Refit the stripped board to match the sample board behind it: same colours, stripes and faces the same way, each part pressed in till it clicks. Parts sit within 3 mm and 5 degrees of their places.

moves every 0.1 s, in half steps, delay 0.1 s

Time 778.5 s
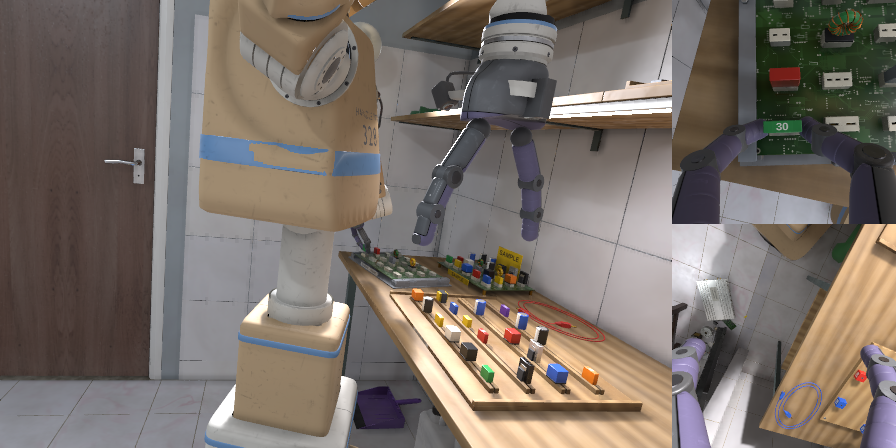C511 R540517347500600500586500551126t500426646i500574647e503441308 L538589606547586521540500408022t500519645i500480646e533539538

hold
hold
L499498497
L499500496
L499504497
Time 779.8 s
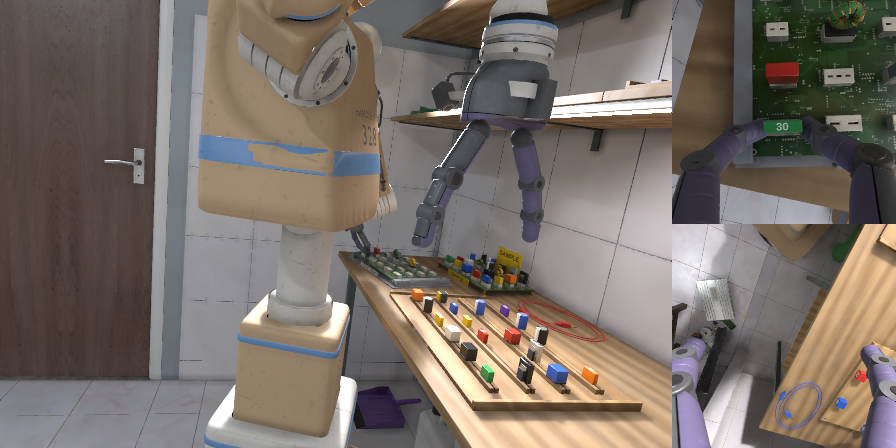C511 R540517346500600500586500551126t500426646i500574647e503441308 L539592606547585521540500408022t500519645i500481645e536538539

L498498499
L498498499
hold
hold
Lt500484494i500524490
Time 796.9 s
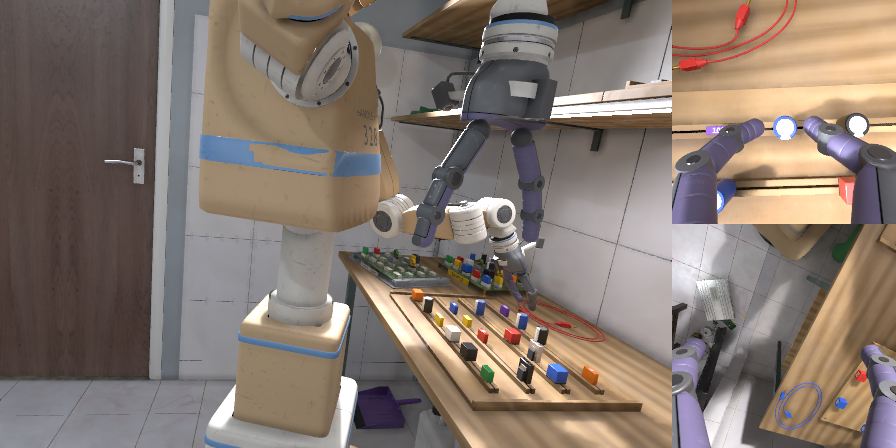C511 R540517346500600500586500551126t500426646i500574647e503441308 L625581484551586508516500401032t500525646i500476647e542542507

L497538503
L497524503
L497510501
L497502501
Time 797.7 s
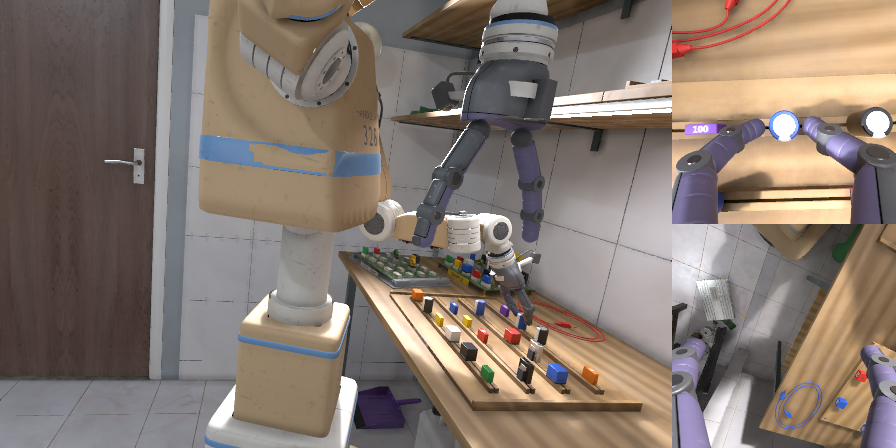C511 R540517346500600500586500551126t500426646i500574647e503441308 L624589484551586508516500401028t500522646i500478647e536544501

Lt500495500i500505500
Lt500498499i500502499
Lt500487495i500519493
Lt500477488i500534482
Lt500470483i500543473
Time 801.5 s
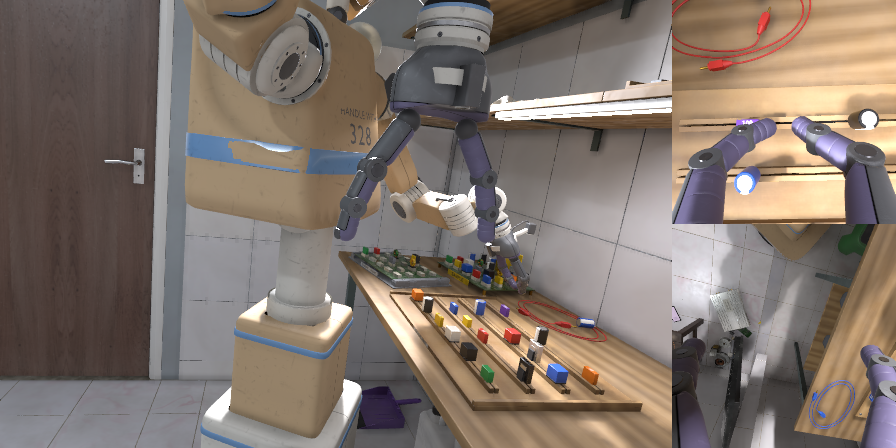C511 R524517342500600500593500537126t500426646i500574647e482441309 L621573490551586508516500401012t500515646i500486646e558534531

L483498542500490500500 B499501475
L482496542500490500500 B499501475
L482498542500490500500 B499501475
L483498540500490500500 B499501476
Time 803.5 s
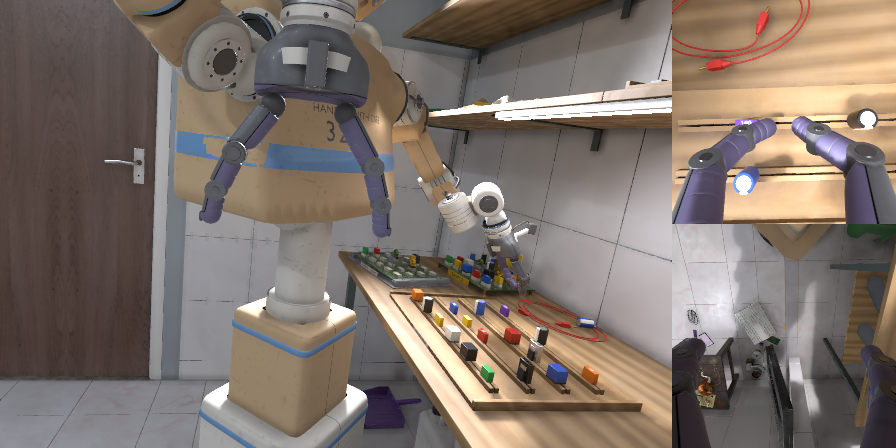C511 R497517339500600500599500513126t500426646i500574647e448441319 L622573489551586508516500401012t500515646i500486646e576522539

hold
L500498500t500501500i500499501
L508500503500502498500t500513500i500487501
L519502507500502496500t500514500i500486500e477528488
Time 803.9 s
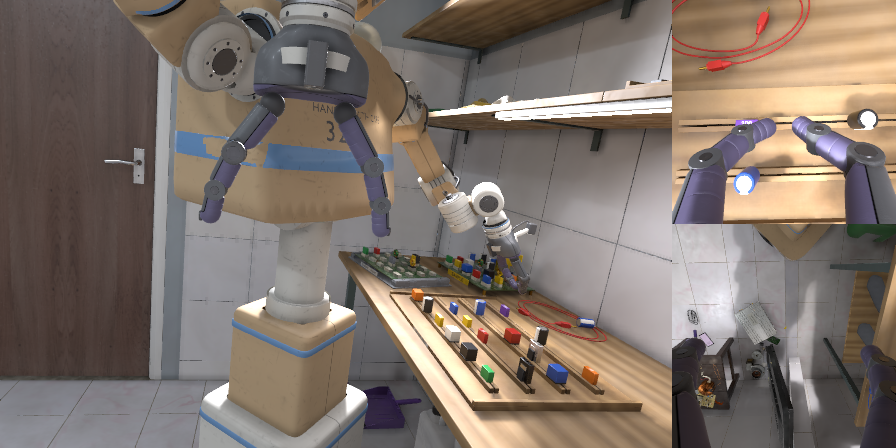C511 R497517339500600500599500513126t500426646i500574647e448441319 L622574490551586508516500401013t500515646i500485647e576522539

L535504509499504492500e452554472
L549504510499506488500e417590438
L553504514501506486500e385612387
L544506525503502488500e376598343
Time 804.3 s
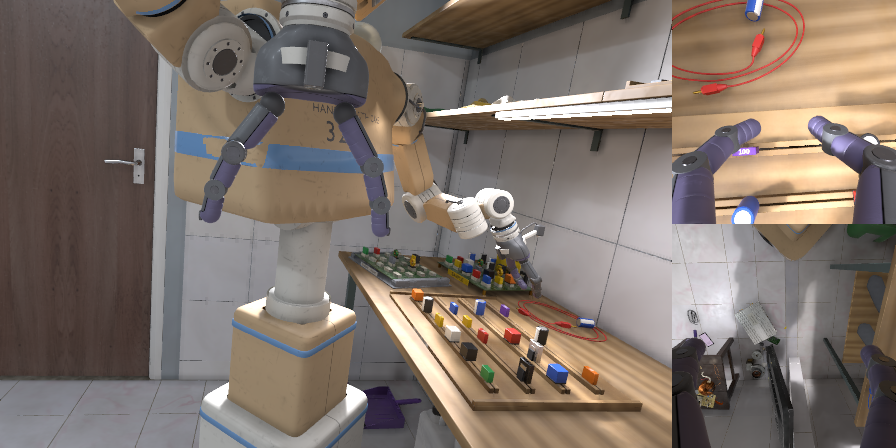C511 R497517339500600500599500513126t500426646i500574647e448441319 L630574491556583505512498401040t500529646i500472647e566534532

L534512529505500492500e391564332
L532514526505502492500e425528359
L536510519503502490500
L546510521503504486500e481500415
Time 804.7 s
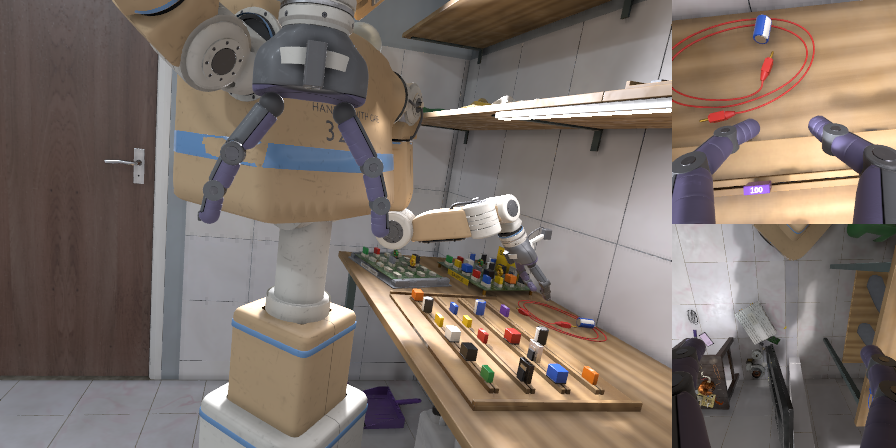C511 R497517339500600500599500513126t500426646i500574647e448441319 L639577496559580505510499401040t500529646i500472647e545548501

L568512525503506482500e506492425
L585516530500508480500e532486441
L591516529500510478500e550486470
L582514526500510478500
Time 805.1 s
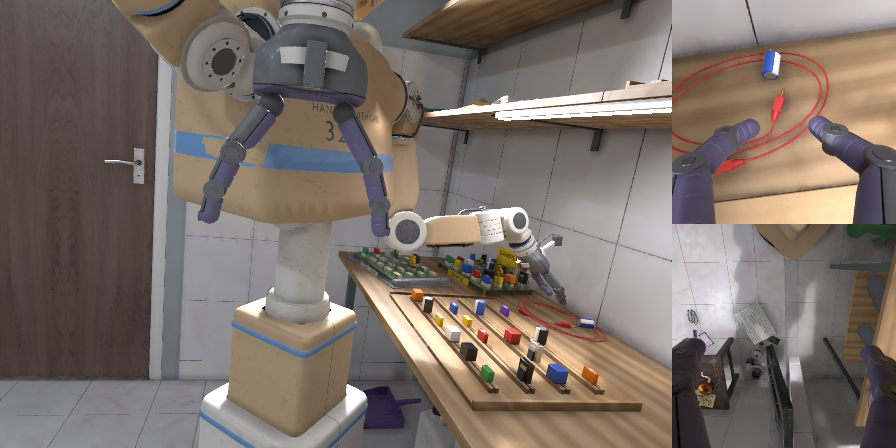C511 R497517339500600500599500513126t500426646i500574647e448441319 L654581502568574504506500400040t500529646i500472647e547547487

L572510523501508482500
L554504518499506486500
L535500511499504490500
L521498506
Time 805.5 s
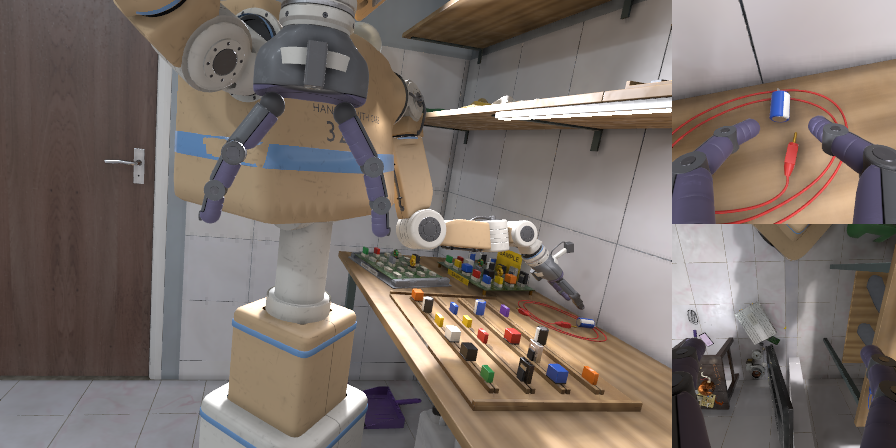C511 R497517339500600500599500513126t500426646i500574647e448441319 L667584506575566501501500400040t500529646i500472647e557545488

L508496505500500496500
L502496502
hold
hold
hold
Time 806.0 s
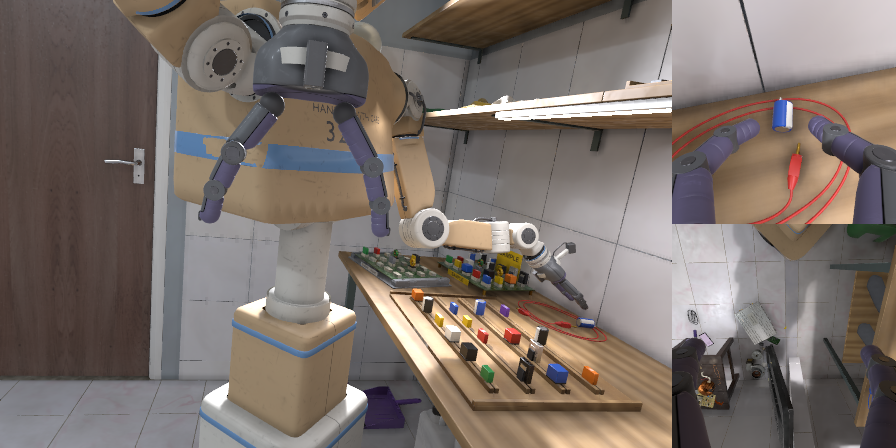C511 R497517339500600500599500513126t500426646i500574647e448441319 L669584506577564500501500400040t500529646i500472647e559544488

hold
L500498498
hold
L498496500
hold
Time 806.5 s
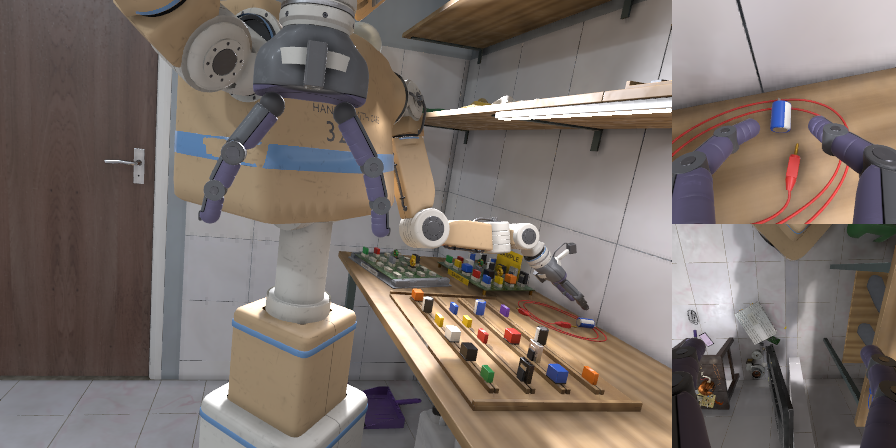C511 R497517339500600500599500513126t500426646i500574647e448441319 L669584506577564500501500400040t500529646i500472647e559544488

hold
L504506504500502500500t500499500
L510514503500502498500t500495499i500506499
L519528507500504494500t500499500i500501500
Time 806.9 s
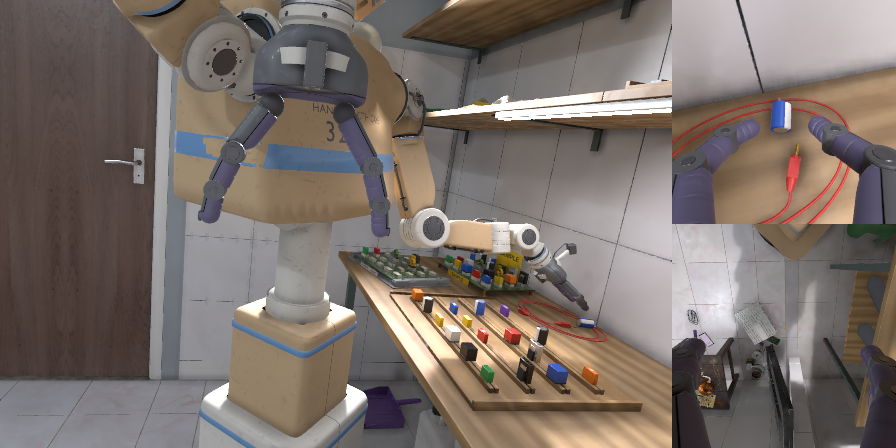C511 R497517339500600500599500513126t500426646i500574647e448441319 L670585506577564500500500400040t500528646i500472646e559544489

L525540508502506494500t500495499i500507499
L525542508502506494500t500501500i500499500
L521540506500506494500
L512530503500506494500
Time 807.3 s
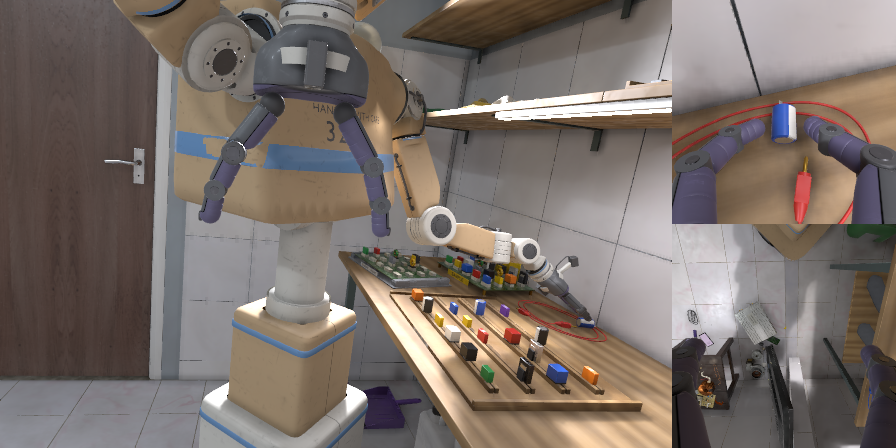C511 R497517339500600500599500513126t500426646i500574647e448441319 L675593507579561497496501400033t500525646i500476646e564543492

L504518502
L500510502
L498506502
L498502502
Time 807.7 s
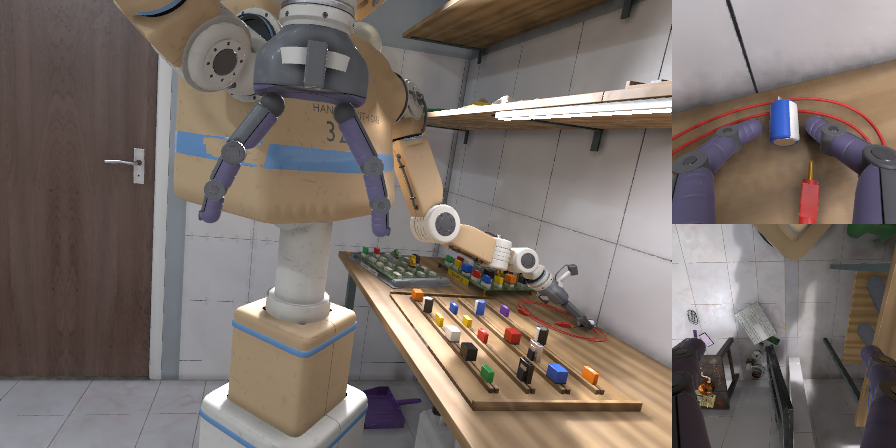C511 R497517339500600500599500513126t500426646i500574647e448441319 L677597507580559496494501400036t500527646i500474646e567542495

hold
hold
Lt500495500i500505500
Lt500489500i500511500
Lt500489500
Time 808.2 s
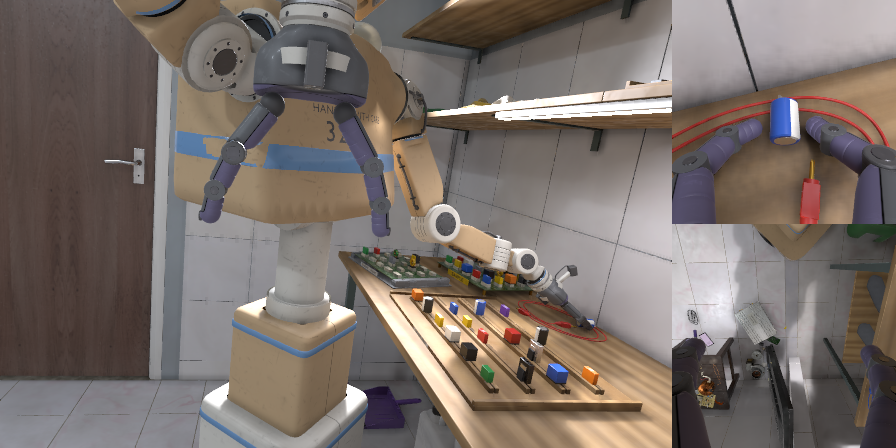C511 R497517339500600500599500513126t500426646i500574647e448441319 L677598507580559496494501400035t500526646i500474646e567542496

Lt500498499i500503499
Lt500496498i500508497
Lt500492496i500514494
Lt500490496i500515495
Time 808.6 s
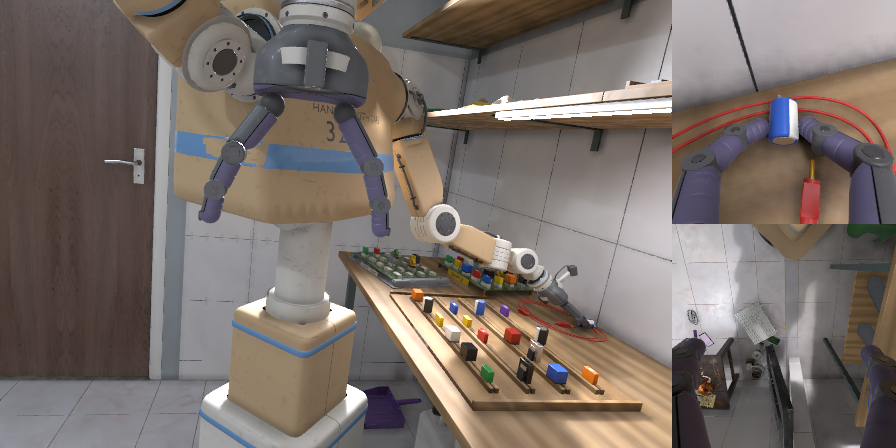C511 R497517339500600500599500513126t500426646i500574647e448441319 L677598507580559496494501400022t500520646i500481646e567542496

L498490500t500490497
L498480500t500490497i500513496
L490468501
L482458501
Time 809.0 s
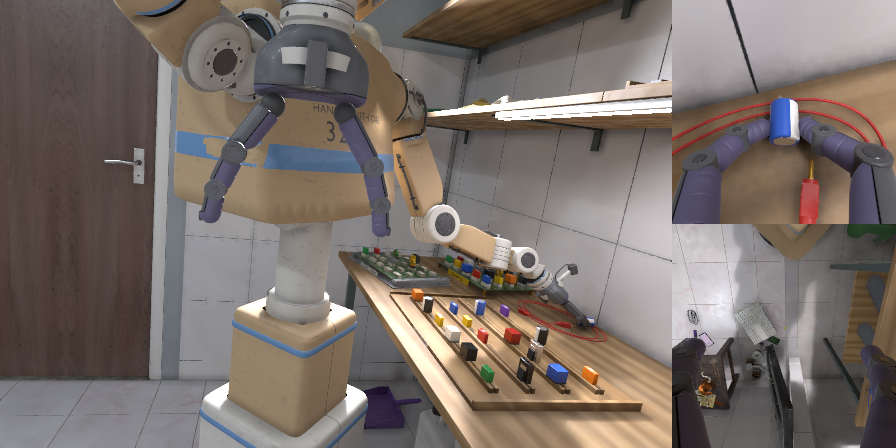C511 R497517339500600500599500513126t500426646i500574647e448441319 L677596507580559496494501400020t500518645i500482646e566542495

L466452503
L458452503
L470468502
L488486501
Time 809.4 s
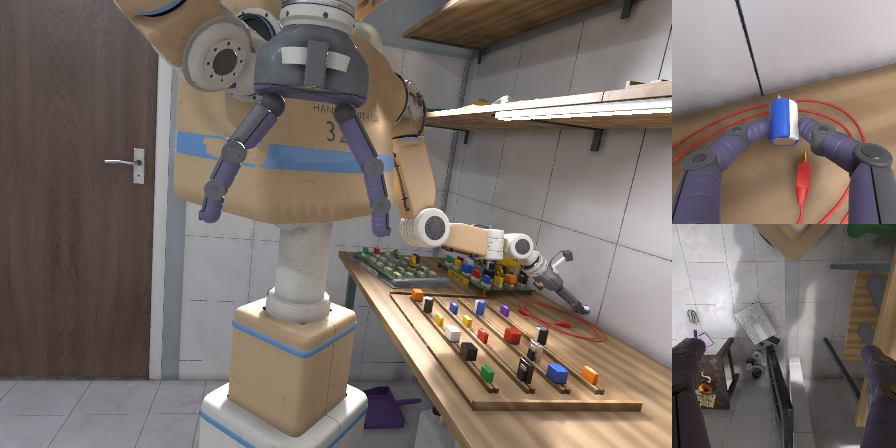C511 R497517339500600500599500513126t500426646i500574647e448441319 L671587508580560496494501400020t500518645i500482646e559545492

hold
hold
L488492505510510505500
L477488508521520510500
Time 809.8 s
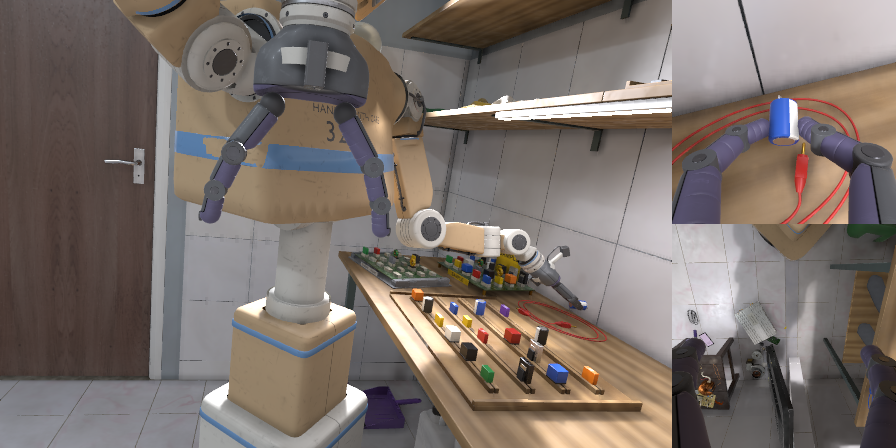C511 R497517339500600500599500513126t500426646i500574647e448441319 L669586508580560496494501400020t500518645i500482646e558545491

L471486508525526512500
L471486508525526512500
L473488508525524514500
L475488508525524514500
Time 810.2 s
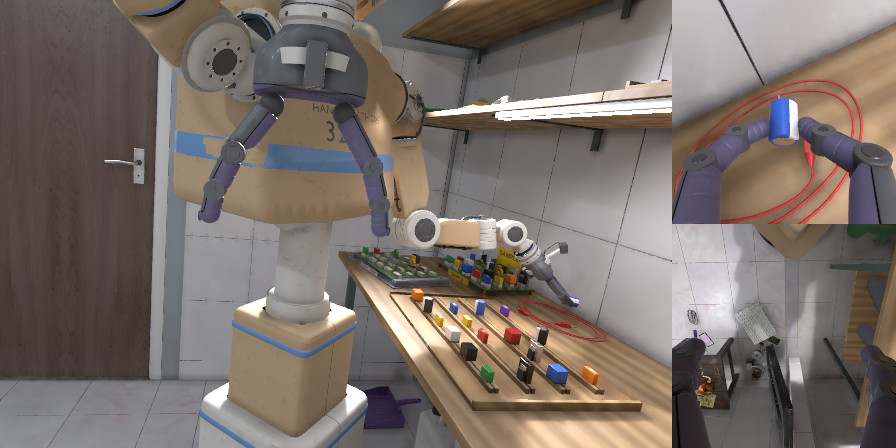C511 R497517339500600500599500513126t500426646i500574647e448441319 L664584509574567494477516404020t500518645i500482646e555546496

L473488508525526514500
L473488508525526512500
L471488508525526514500
L472490506525524514500
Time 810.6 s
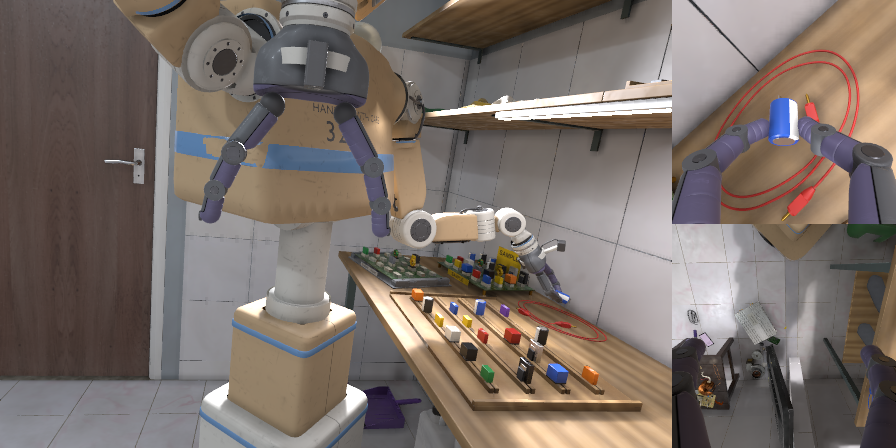C511 R497517339500600500599500513126t500426646i500574647e448441319 L658582510566575495458531414020t500518645i500482646e554547501

L472490506525524514500
L472492506525526514500
L473490508525526514500
L473492508525524514500
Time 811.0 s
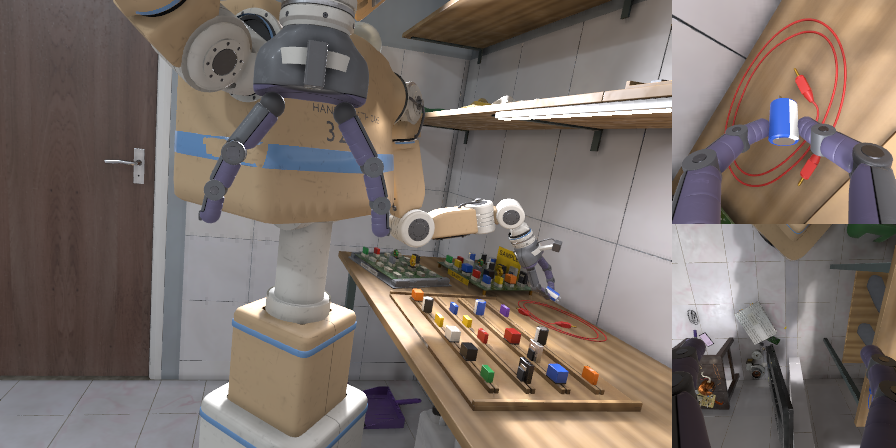C511 R497517339500600500599500513126t500426646i500574647e448441319 L652581512558582498441540430020t500518645i500482646e554547504

L472494506525524514500
L472496506525524514500
L472494506525526514500
L472496506523524514500
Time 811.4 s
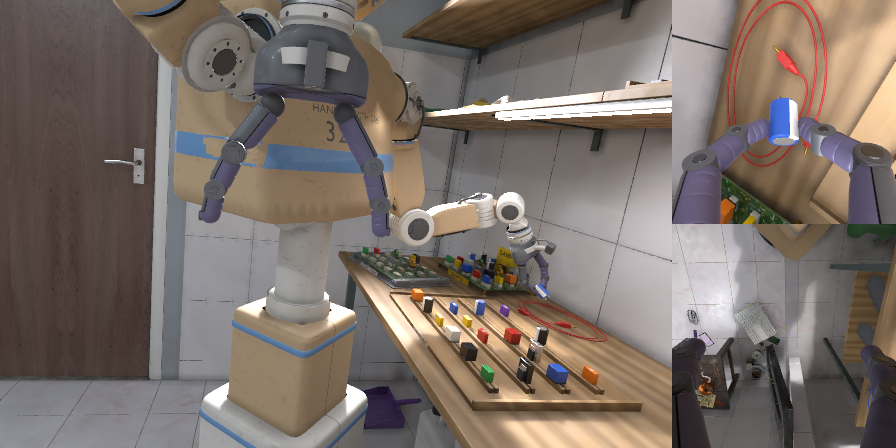C511 R497517339500600500599500513126t500426646i500574647e448441319 L646580513550587505426545451020t500518645i500482646e555546506

L472498506523524512500
L472498506525524512500
L470498506525524514500
L470500506525524514500
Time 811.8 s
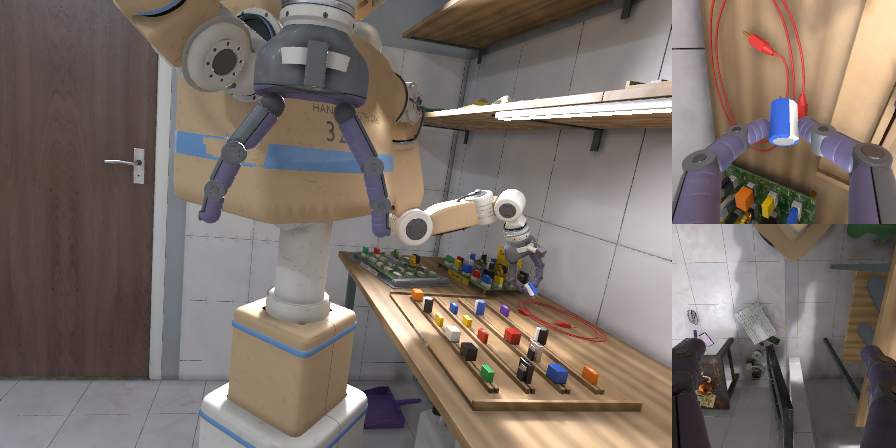C511 R497517339500600500599500513126t500426646i500574647e448441319 L640580515543589512415545474020t500518645i500482646e554546508

L472502504525524514500
L472502506525524514500
L472504506525524514500
L470504506525526514500
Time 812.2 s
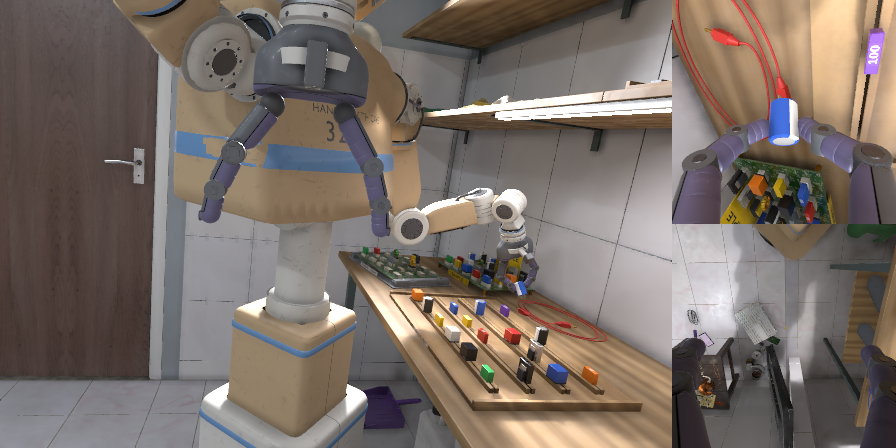C511 R497517339500600500599500513126t500426646i500574647e448441319 L634580516537590522408539498020t500518645i500482646e553546511

L470504506525526514500e497498510
L470504506525524514500e497498510
L470506506525524514500e495498514
L472508506525524514500e495498516
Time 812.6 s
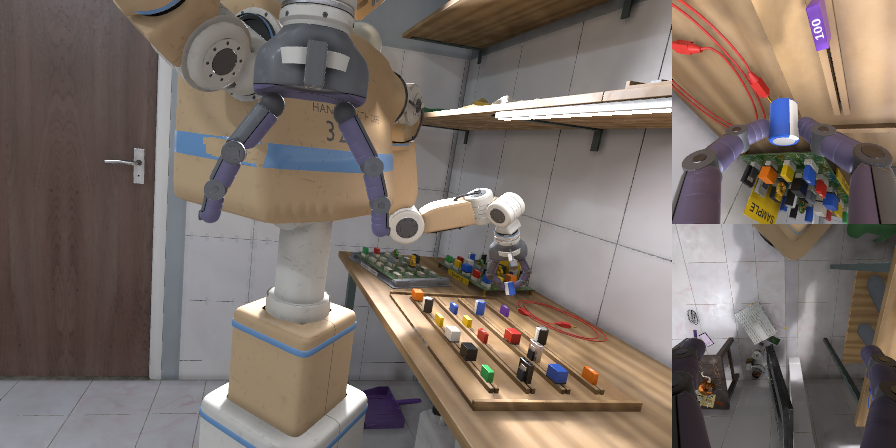C511 R497517339500600500599500513126t500426646i500574647e448441319 L628582517533588533406528521020t500518645i500482646e551546514

L472508506525524512500
L470508506525524514500
L470506506523524514500
L472506506523522512500
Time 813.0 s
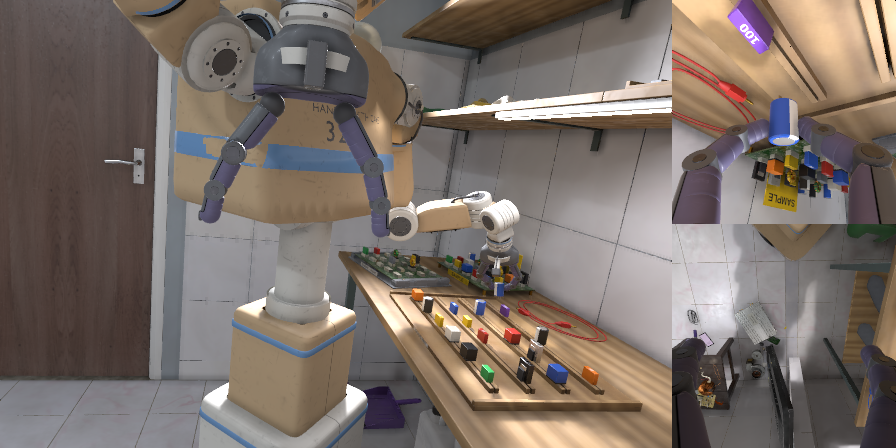C511 R497517339500600500599500513126t500426646i500574647e448441319 L622584518532584543410513542020t500518645i500482646e549545518

L482504503515514507500
hold
L498498500500500502500
L500498500
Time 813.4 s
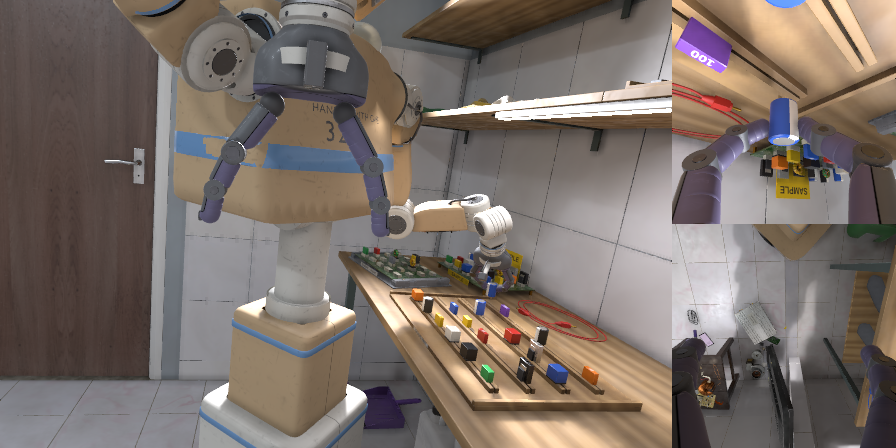C511 R497517339500600500599500513126t500426646i500574647e448441319 L619585519532581549415502552020t500518645i500482646e548545521

hold
hold
L500504502
L500510502
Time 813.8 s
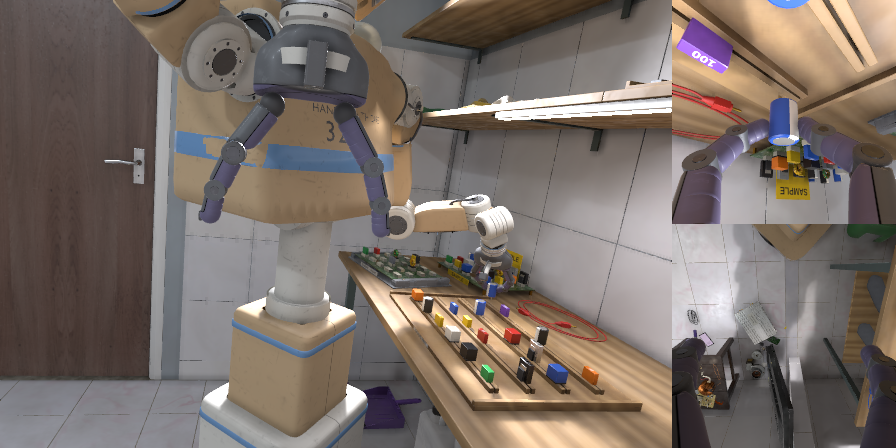C511 R497517339500600500599500513126t500426646i500574647e448441319 L619585519532581549415502552020t500518645i500482646e548545520

L500514502
L498512500
L498510502
L498508500
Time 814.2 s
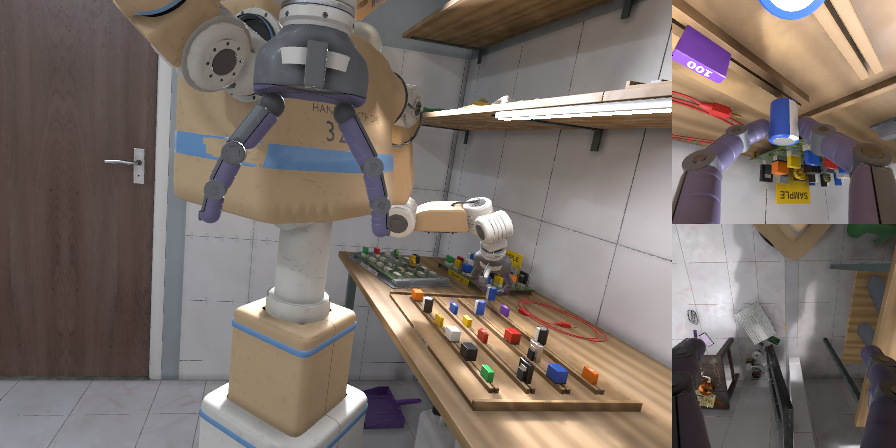C511 R497517339500600500599500513126t500426646i500574647e448441319 L619588519532581549415502552020t500518645i500482646e550544523

L498506500
hold
L498500502
hold
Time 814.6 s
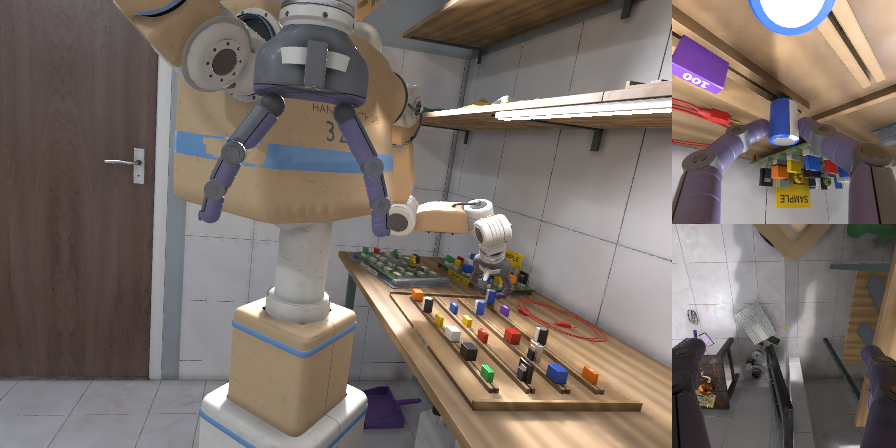C511 R497517339500600500599500513126t500426646i500574647e448441319 L619589519532581549415502552020t500518645i500482646e551543524

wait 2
L498500500t500485494i500522490
L498504500t500481491i500528486
L500504500i500529486
L500502502t500485494i500523491
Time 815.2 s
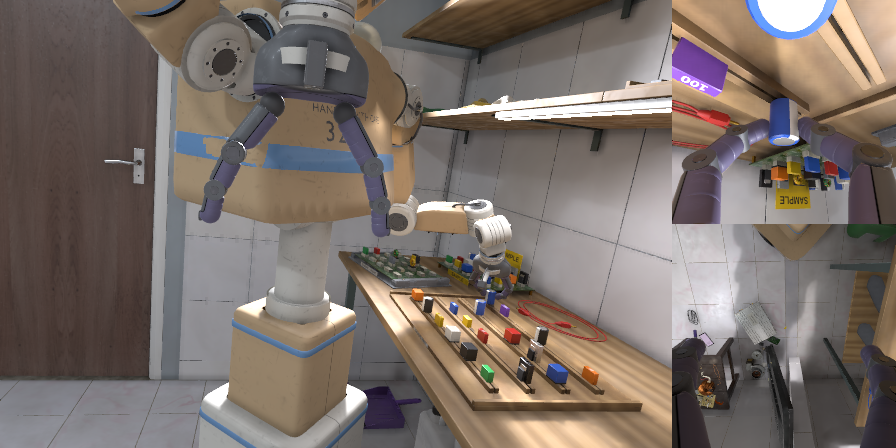C511 R497517339500600500599500513126t500426646i500574647e448441319 L619590519532581549415502552019t500518645i500482645e551543525

Lt500495499i500508498
Lt500502500i500499500
Lt500504500i500497500
Lt500505500i500495500
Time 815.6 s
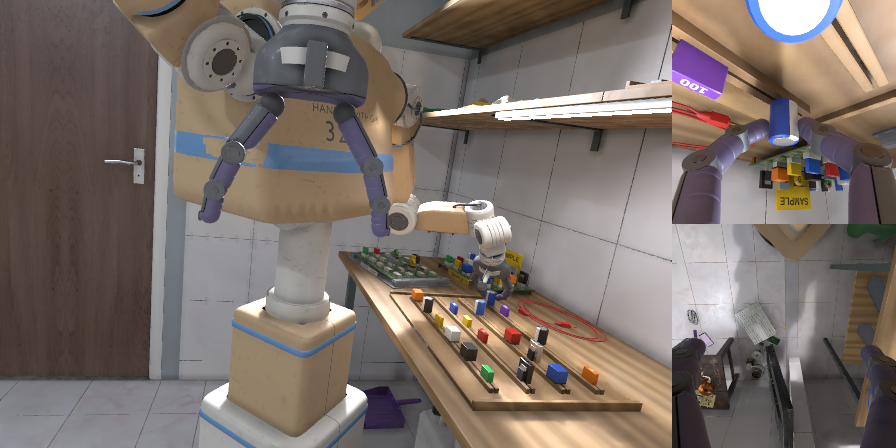C511 R497517339500600500599500513126t500426646i500574647e448441319 L619591519532581549415502552021t500518646i500481646e551543526

Lt500508500i500492500
L498498500i500494501
hold
L498496500t500501501
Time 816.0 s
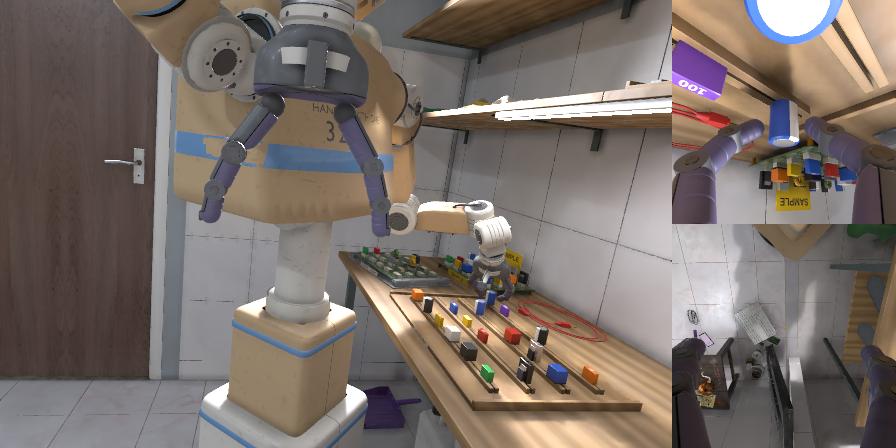C511 R497517339500600500599500513126t500426646i500574647e448441319 L619591519532581549415502552035t500526645i500475646e551543526

L500486500
L500474500
L498462500
L498456502
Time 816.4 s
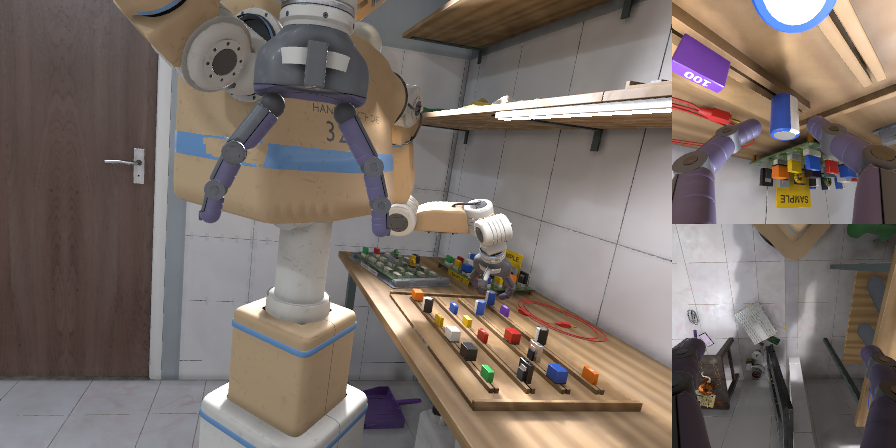C511 R497517339500600500599500513126t500426646i500574647e448441319 L619588519532581549415502552038t500527646i500473647e550544523

L498470502e492502495
L498488502e498490530
Le502482550
Le506480550
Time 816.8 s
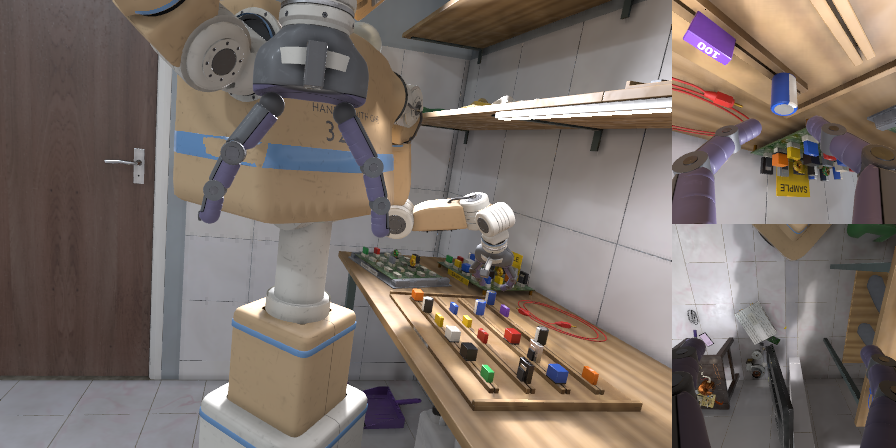C511 R497517339500600500599500513126t500426646i500574647e448441319 L619583519531581549415502552038t500527646i500473647e548544522

Le508480546
Le509478543
Le513476539
Le517476537
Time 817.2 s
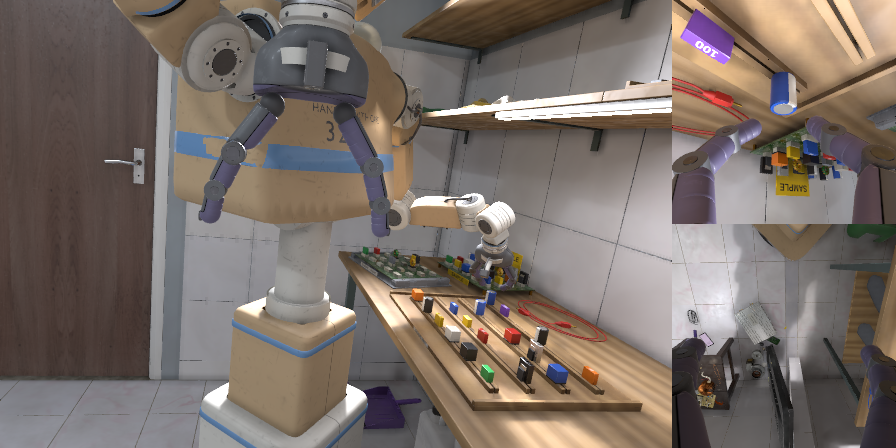C511 R497517339500600500599500513126t500426646i500574647e448441319 L619583519531581549415502552038t500527646i500473647e549540532

L498496500t500498500i500501500e518478531
L498488502492490495500t500499500e507490513
L498480502485476489500
L498480502481468487500i500501500
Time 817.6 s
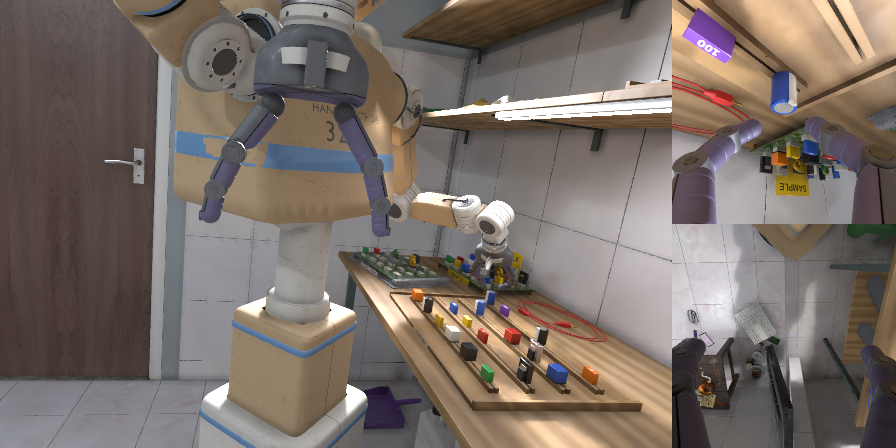C511 R497517339500600500599500513126t500426646i500574647e448441319 L619582519531582548413504550036t500526646i500474647e552536538

L500486500481468487500
L500492502481468487500
L498492502481470487500
L498492502481470487500
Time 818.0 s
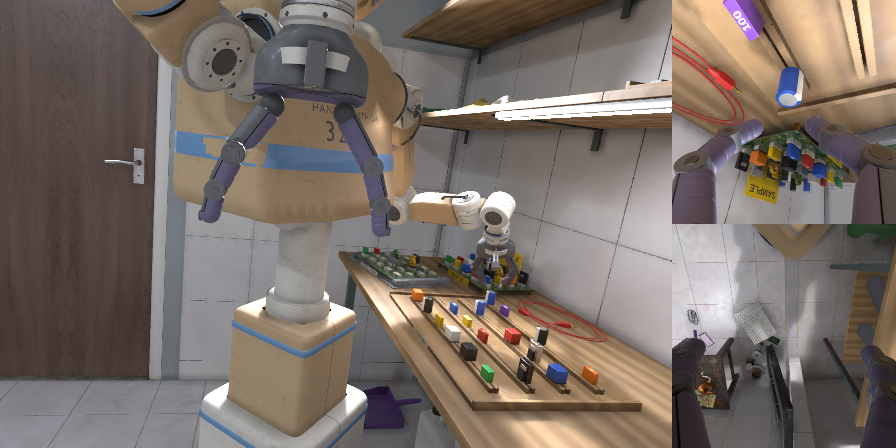C511 R497517339500600500599500513126t500426646i500574647e448441319 L619579519528586543405517527035t500526646i500474647e550538536

L498492502483470487500
L498494502483468487500
L498494502481468487500
L498494502481468487500
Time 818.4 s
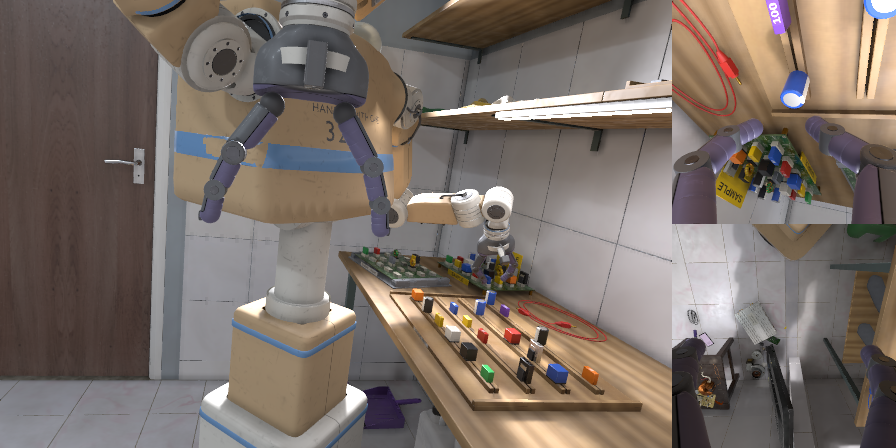C511 R497517339500600500599500513126t500426646i500574647e448441319 L619578519527589538404528502035t500526646i500474647e547540533

L498494502481470487500
L498494502481470487500
L498494502481468487500
L498494502483468487500
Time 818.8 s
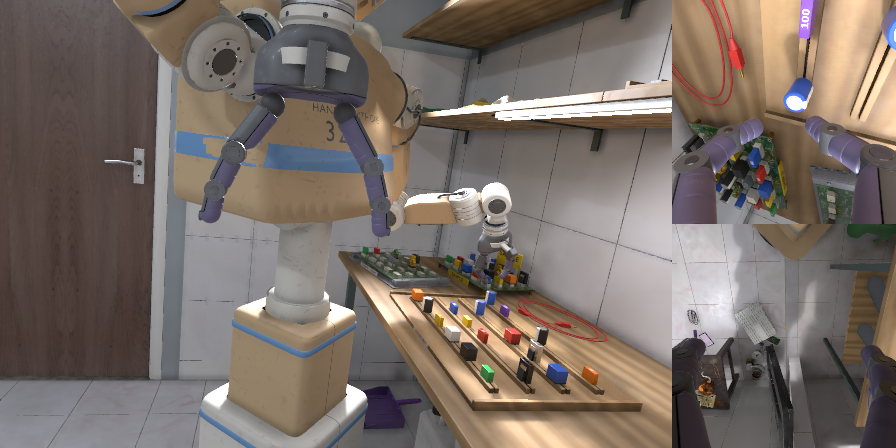C511 R497517339500600500599500513126t500426646i500574647e448441319 L619578519527591531409535476035t500526646i500475647e544542530

L498496502483470487500
L498496502481470487500
L498496502481470487500
L498496502481468487500
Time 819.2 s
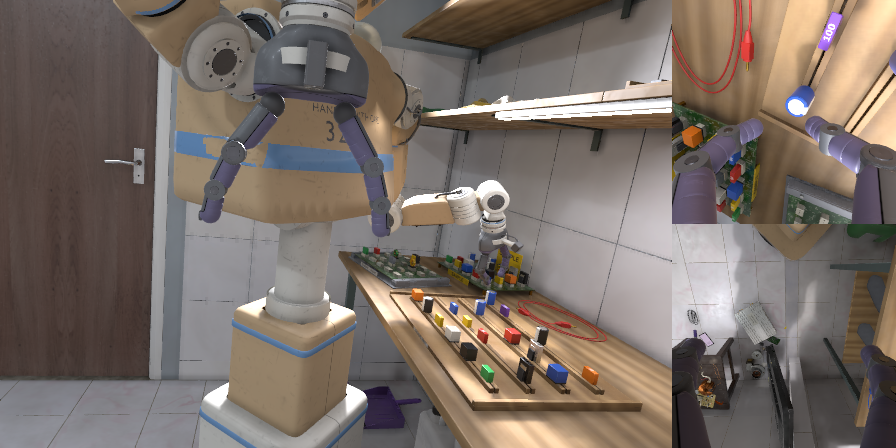C511 R497517339500600500599500513126t500426646i500574647e448441319 L619577519529593525421538452035t500526646i500475647e542543527

L498498504481468487500
L498498502481468487500
L498498502483470487500
L498498502483470487500
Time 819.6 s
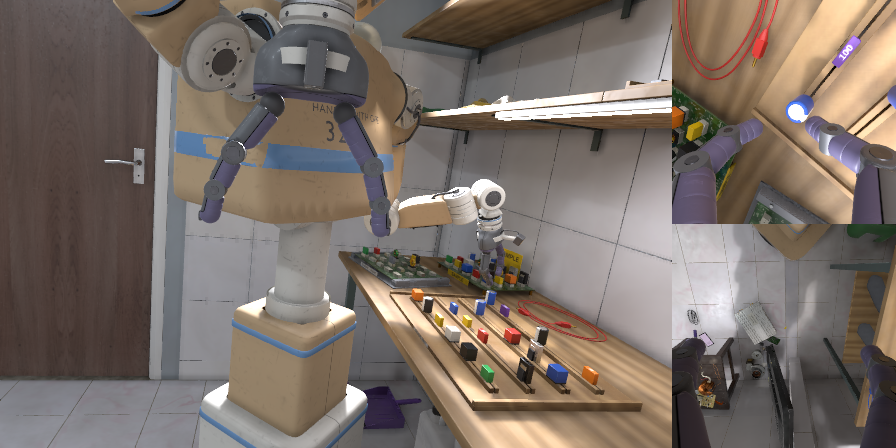C511 R497517339500600500599500513126t500426646i500574647e448441319 L619577520532593518438535430035t500526646i500475647e539545523

L498500502481470487500
L498500502481468487500
L498500502481468487500
L496500502483470487500
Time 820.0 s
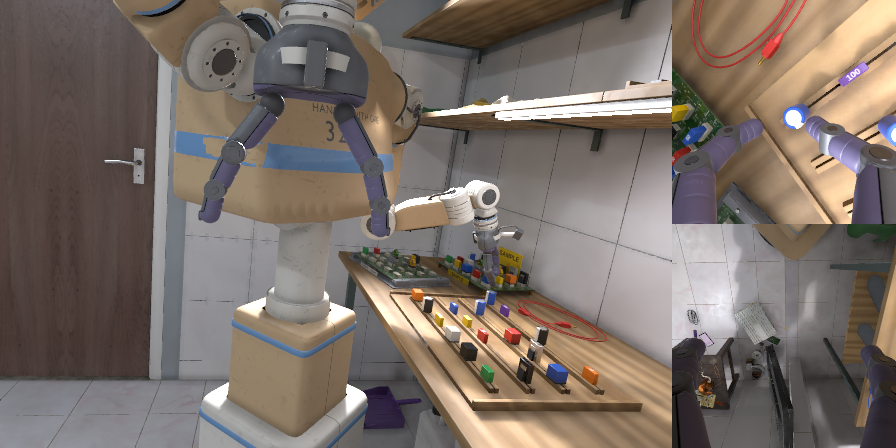C511 R497517339500600500599500513126t500426646i500574647e448441319 L619577520537592513460529413035t500526646i500475647e536547518

L496500502481468487500
L498502502481470487500
L498502502481468487500
L498502502483468487500
